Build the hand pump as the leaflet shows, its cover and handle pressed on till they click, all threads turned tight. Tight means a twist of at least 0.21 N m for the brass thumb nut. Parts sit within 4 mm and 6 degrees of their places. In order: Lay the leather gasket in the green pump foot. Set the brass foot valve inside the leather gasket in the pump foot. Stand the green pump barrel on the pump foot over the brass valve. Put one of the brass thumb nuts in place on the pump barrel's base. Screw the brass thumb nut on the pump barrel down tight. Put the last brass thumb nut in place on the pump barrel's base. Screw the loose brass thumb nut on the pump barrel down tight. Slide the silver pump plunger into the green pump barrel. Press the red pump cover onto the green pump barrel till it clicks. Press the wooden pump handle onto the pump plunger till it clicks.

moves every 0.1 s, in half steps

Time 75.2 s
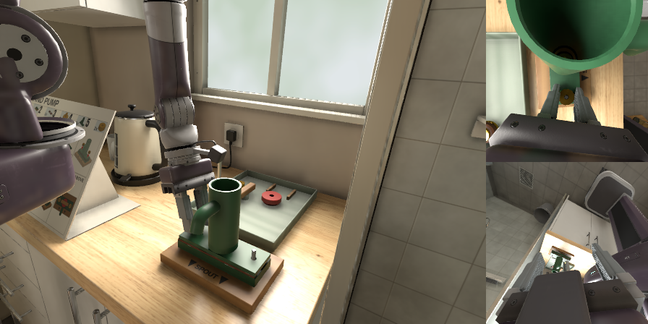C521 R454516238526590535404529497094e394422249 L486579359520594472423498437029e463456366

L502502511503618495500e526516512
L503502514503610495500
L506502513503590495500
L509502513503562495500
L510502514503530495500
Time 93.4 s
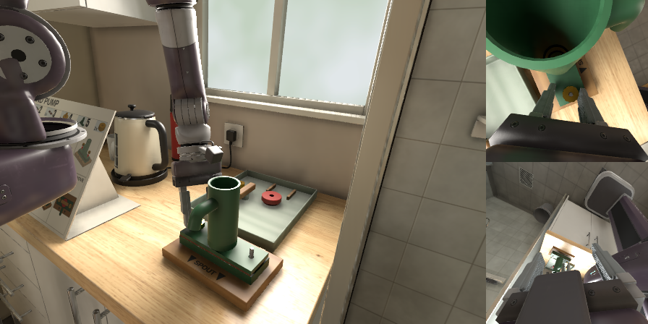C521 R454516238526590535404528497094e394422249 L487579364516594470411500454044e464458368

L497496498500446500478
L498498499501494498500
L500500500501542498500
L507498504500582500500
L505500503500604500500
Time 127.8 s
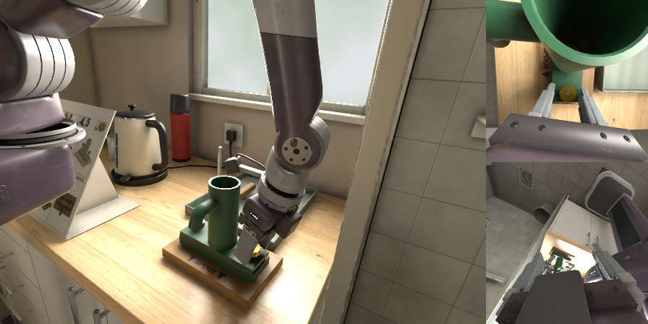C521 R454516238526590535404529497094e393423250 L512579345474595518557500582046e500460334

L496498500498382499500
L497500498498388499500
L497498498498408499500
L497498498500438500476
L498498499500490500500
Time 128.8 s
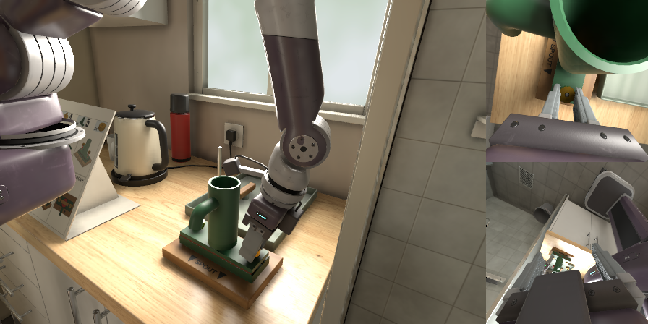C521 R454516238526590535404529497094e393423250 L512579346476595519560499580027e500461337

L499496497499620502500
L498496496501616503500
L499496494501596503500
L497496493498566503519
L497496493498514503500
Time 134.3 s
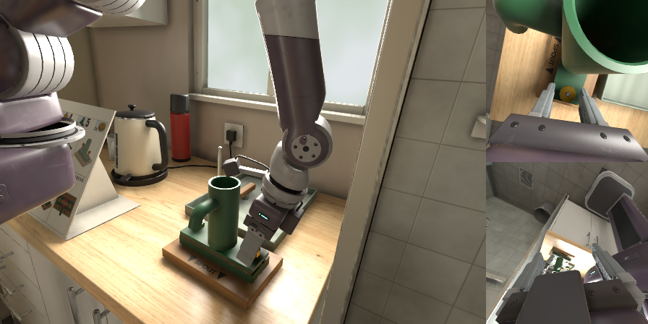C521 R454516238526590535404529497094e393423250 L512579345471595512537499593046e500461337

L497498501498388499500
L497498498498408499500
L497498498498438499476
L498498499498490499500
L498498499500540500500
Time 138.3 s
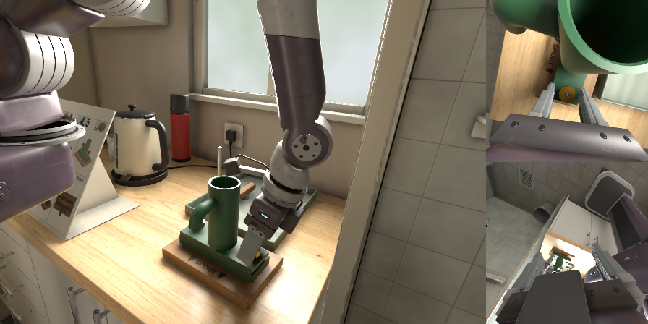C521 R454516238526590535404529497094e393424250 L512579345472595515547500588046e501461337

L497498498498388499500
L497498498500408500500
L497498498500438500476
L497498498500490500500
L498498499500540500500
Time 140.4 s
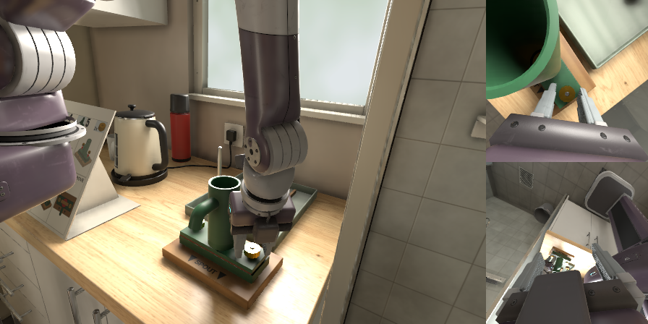C521 R454516238526590535404529497094e393424250 L512579346494595531598500518042e498458330

L494498498498396499500
L494498501498386499500
L497500501497384501500
L496500500497382501500
L497498498498386499500
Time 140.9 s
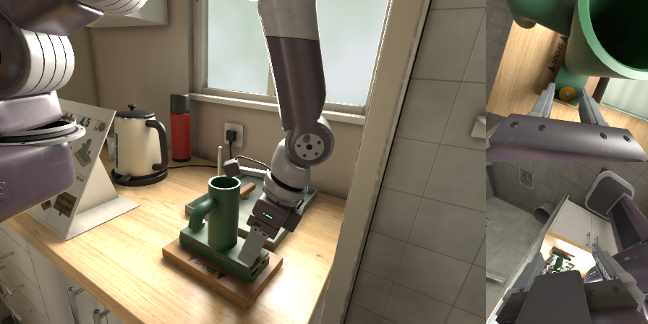C521 R454516238526590535404529497094e393424250 L512579345470595508526500597046e501461340

L497498498498408499500
L498498499500440500476
L498498499500490500500
L497498498500540500500
L496498500500582500500
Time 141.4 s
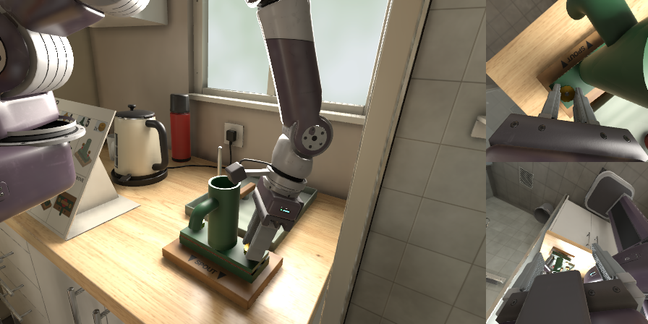C521 R454516238526590535404529497094e393424250 L512579345469595498492500600027e501462344

L496498500500608500500
L496498500500618500492
L498498499499620502500
L498498499499620502500
L498496496499618502500
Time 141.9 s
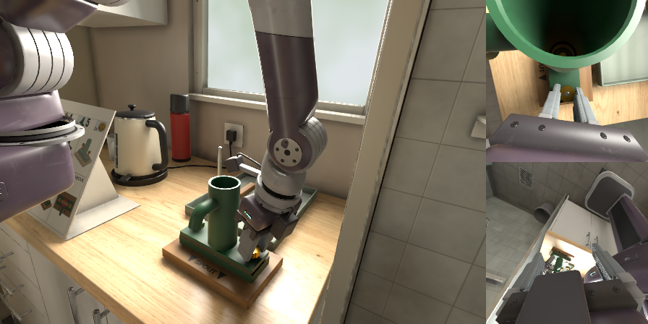C521 R454516238526590535404529497094e393424250 L512579346483595526583499556027e499459332

L498496496501596503500
L496496495501570503500
L496496495499540502500
hold
hold
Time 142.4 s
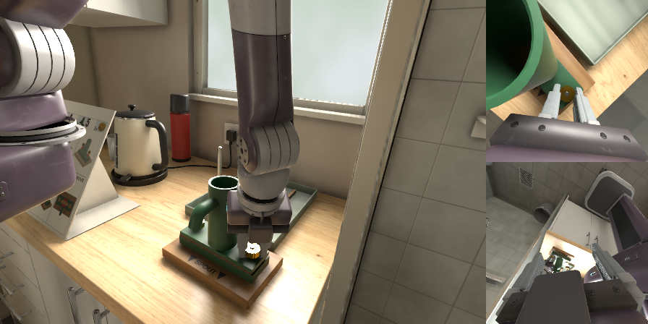C521 R454516238526590535404529497094e393424250 L513579346498595531600499507027e496458330

hold
L496496495499486502519
L496496495499464502500
L495496497499440502500
L496500500500420500500
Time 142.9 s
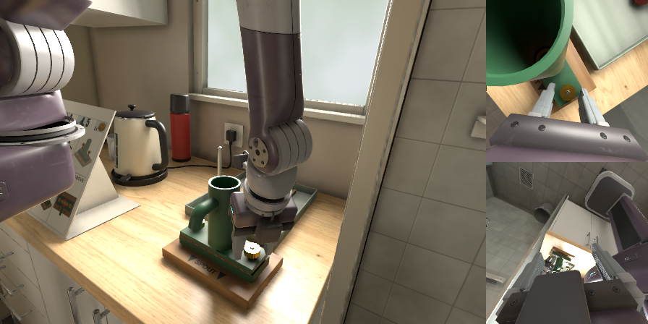C521 R454516238526590535404529497094e393424250 L512579345489595530594500533046e497458330

L497500501500412500500
L497498501498414499500
L497498501498430499500
L496498500500454500476
L496498500500498500500
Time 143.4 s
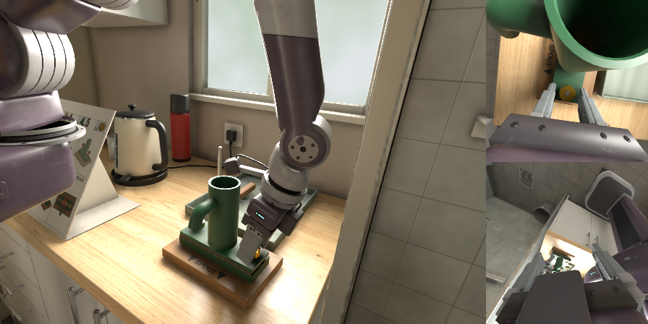C521 R454516238526590535404529497094e393424250 L512579345473595517552500585030e500461336

L497498501500542500500
L498498499500580500500
L498498499500602500500
L499498497499594502500
L498498496499572502500
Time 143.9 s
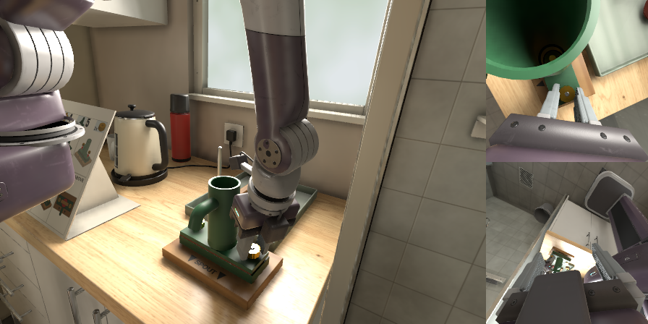C521 R454516238526590535404529497094e393424250 L512579346488595529591499542030e497459331

L498496496499540502500
L497496498
L497496498500504500490
L497496498500502500500
hold
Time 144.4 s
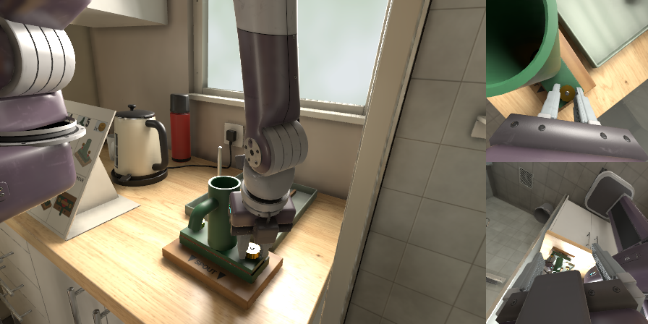C521 R454516238526590535404529497094e393424250 L513579346494595531598500518029e496458330

hold
hold
L496496500500478500518
L496496500500454500500
L496498500500428500500
L497500501500414500500
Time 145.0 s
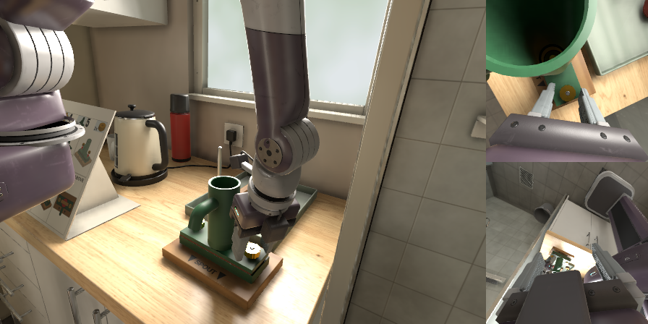C521 R454516238526590535404529497094e393424250 L512579345485595528588500548046e498459331

L497500501500424500500
L497498501498448499476
L497498501498494499500
L496498500500540500500
L497498501500580500500
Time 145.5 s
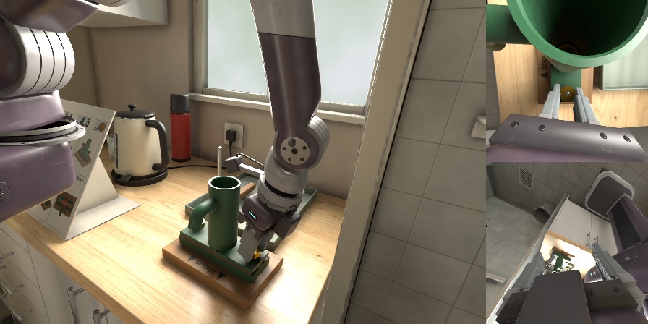C521 R454516238526590535404529497094e393424250 L512579345477595521569500572028e499460334

Re500502500 L499498497500604500500e492484471
L499498497500596500500
L498496496499570502500
L498496496499538502500
L497496498499514502490
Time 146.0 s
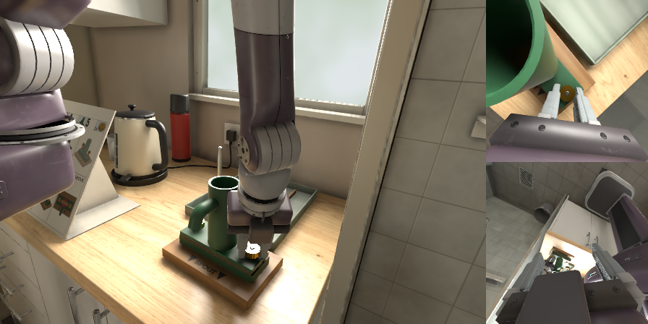C521 R454516238526590535404529497094e393424250 L513579346498595531600500508028e497457329

hold
hold
hold
hold
L497496498500500500512
hold
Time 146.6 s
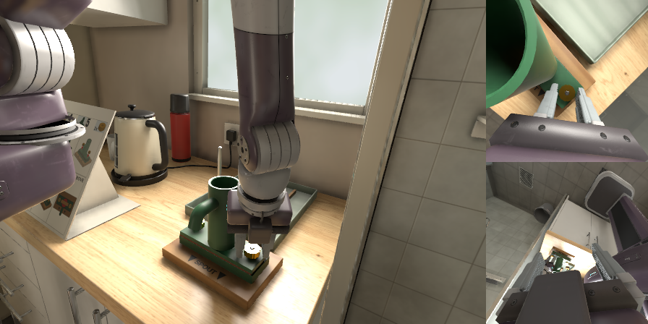C521 R454516238526590535404529497094e393424250 L513579345498595531600501505036e497457329

hold
hold
L497490501
L498474496
L506448499501500498500
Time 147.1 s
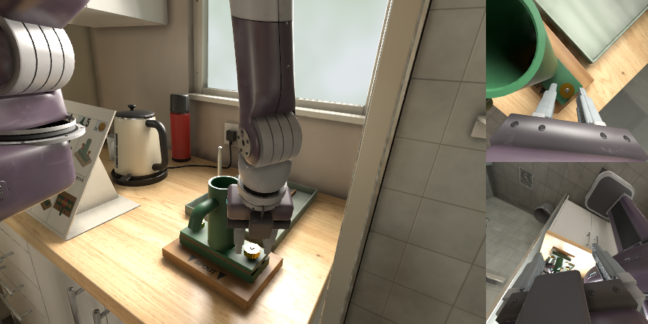C521 R454516238526590535404529497094e393424250 L513577345498595531600500505039e495455329

L515422507503500499500
L525404521504500500497
L536394533504500500500
L535398553506500502500
L524408574506500502500
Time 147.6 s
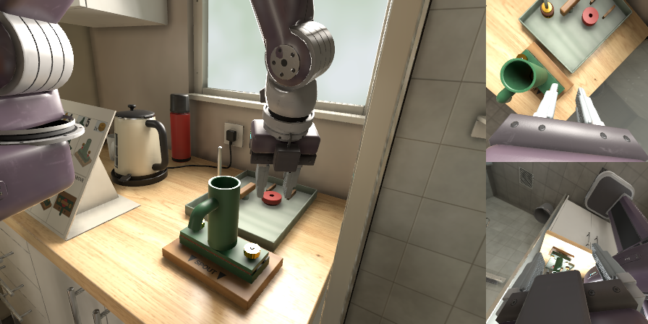C521 R454516238526590535404529497094e393424250 L521550354499594534600500504036e484440334

L505428596506500502497
L483456612509502501500
L464478619509502501500
L451490618509500501500
L438496612509500501500
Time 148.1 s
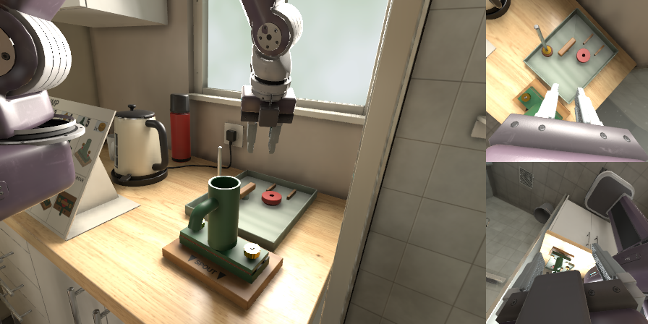C521 R454516238526590535404529497094e393424250 L514542383498592539600500503033e476434348

L426498605509502501500
L419496593507502500500
L418496580507500500500
L428498561
L447498542
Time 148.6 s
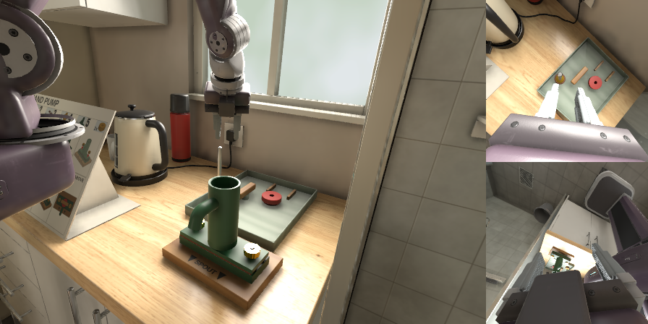C521 R454516238526590535404529497094e393424250 L496542405499590543600500503033e466431359

L469496523503500502500
L486498508
hold
hold
hold
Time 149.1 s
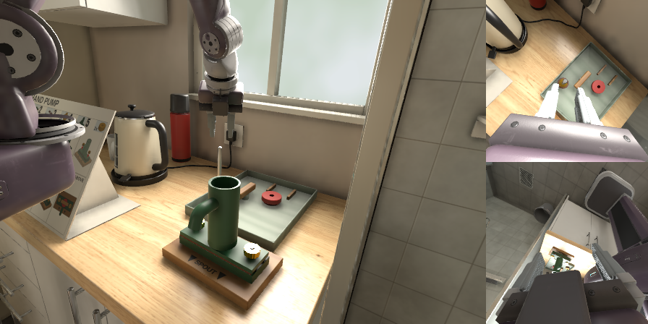C521 R454516238526590535404529497094e393424250 L493542407498590544600501502033e464431360

hold
hold
L497498498
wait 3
L495512504
L492528512499500497500
L493540519
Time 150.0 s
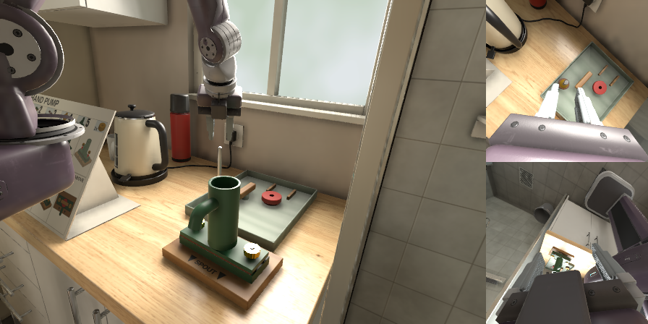C521 R454516238526590535404529497094e393424250 L492545408499590544600500502033e465433362

L495546523
L496546521
L497542519
L499530513
L497518508
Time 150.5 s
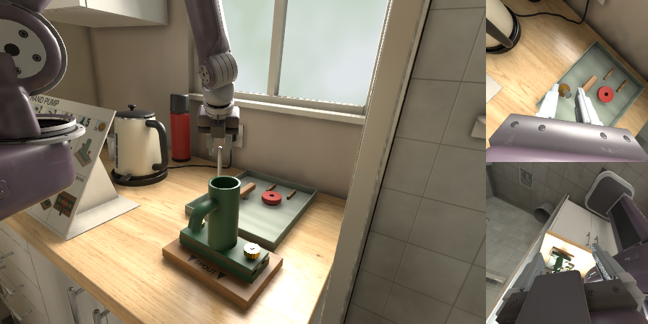C521 R454516238526590535404529497094e393424250 L492557414499590544600500503033e471441370

L498508503
hold
hold
hold
hold
L498496499500500500467
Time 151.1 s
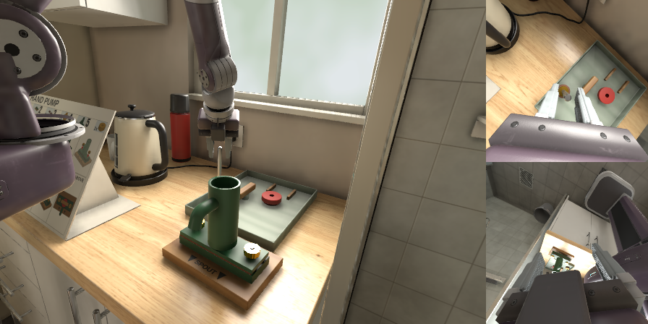C521 R454516238526590535404529497094e393424250 L492558414499590544600499502033e471443371

hold
hold
hold
L499496497
L498480496
L497458493
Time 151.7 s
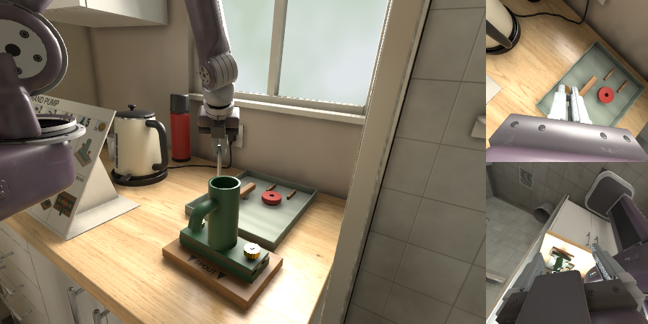C521 R454516238526590535404529497094e393424250 L492555414499590543600500502011e471441370

L500436474501506498500
L503418450501516498500
L506406431502524501500
L506404421502532501500
L508406417501538498500
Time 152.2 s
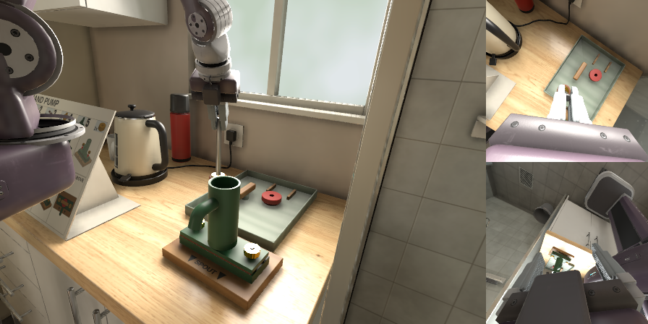C521 R454516238526590535404529497094e393424250 L493533398508590543598500482011e457426354

L508406417501542498500e395466419
L508404417501544498500e388478426
L505406413501544498500e386488437
L505414406501542498500
L503428398500540500500
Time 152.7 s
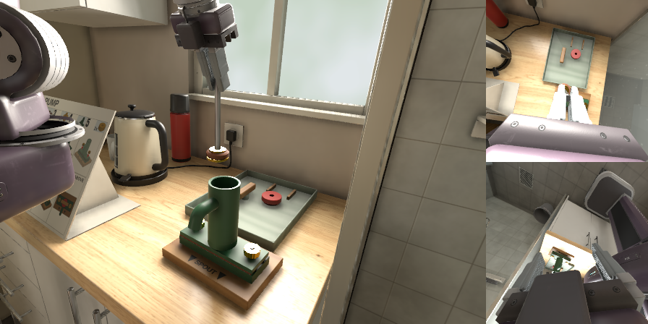C521 R453516238526590535404529496094e393424250 L494510374523590537584501446011e428420337

L501458394498536499500
L499490397499532497500
L502512426499522497500
L507520459498512499500
L508516484
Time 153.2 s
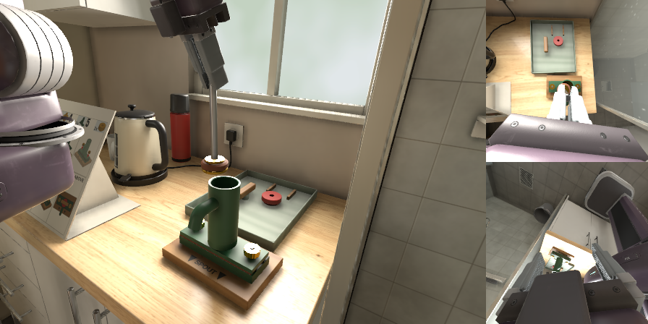C521 R453516238526590535404529497094e393424250 L494510355531590531571499430011e417421338

L503504495499502502500
hold
hold
L512502503499500502500
L526510507498500503500
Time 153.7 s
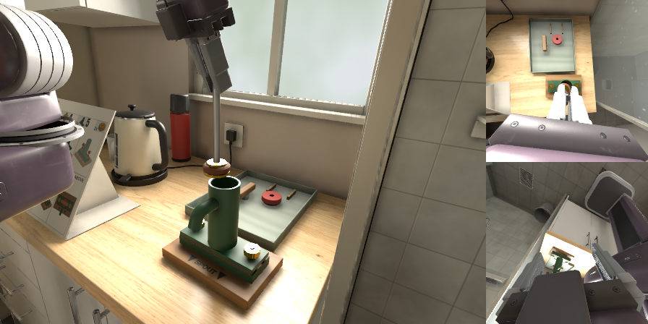C521 R453516238526590535404529497094e393424250 L497511355530591530571500429011e420421338

L526516507498500503500
L517516504
L506508502499500502500
hold
hold
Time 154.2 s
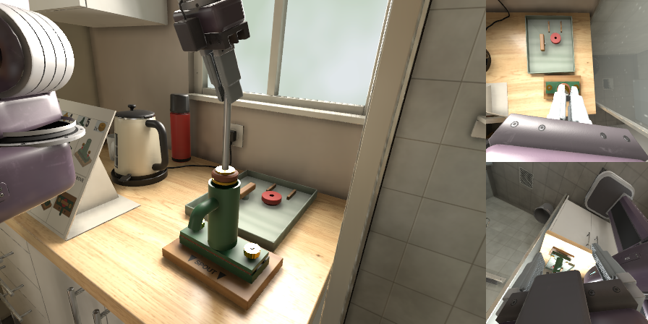C521 R454516238526590535404529497094e393424250 L500514356528592529571500429011e428420338

hold
L498498496
L498502496
L498506499
L498508499
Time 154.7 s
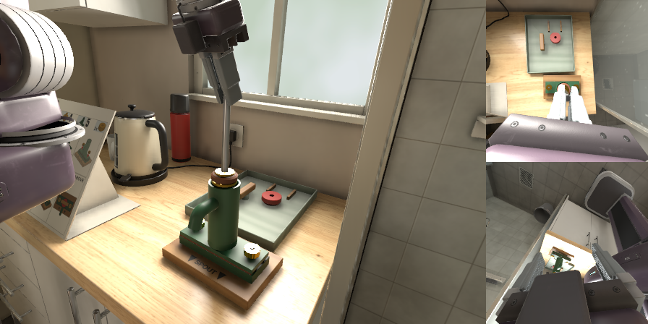C521 R454516238526590535404529497094e393424250 L500515356528592529571500429011e428420338

L497510498
L497512498
hold
hold
hold
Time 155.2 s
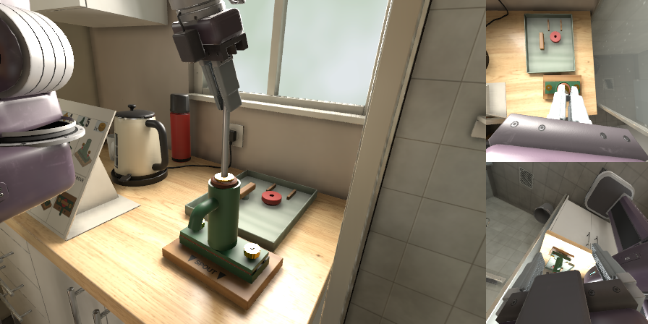C521 R454516238526590535404529497094e393424250 L500517355528591529571501429011e430420338

L498516499
L498538499
L500560500
L498574499
L497582498
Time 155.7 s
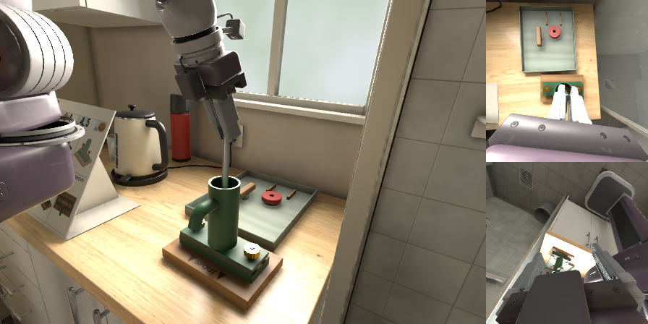C521 R454516238526590535404529497094e392424250 L500531356529591529571500429011e442422338

L497580498
L495564497
Re500498500 L493542496497500501500e512536500
L495520497
L495506497
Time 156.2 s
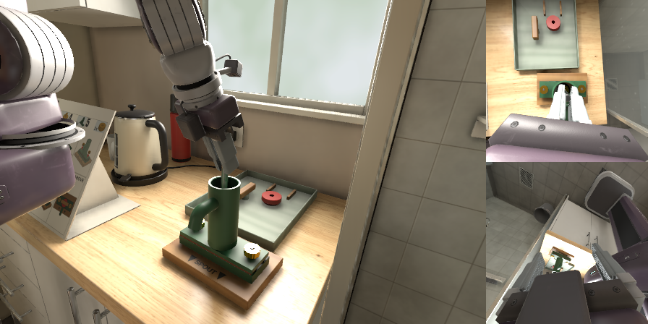C521 R453516238526590535404529497094e393424250 L500543356529591529571500429012e451430338

hold
hold
L498502499
L498500499499500502519
hold
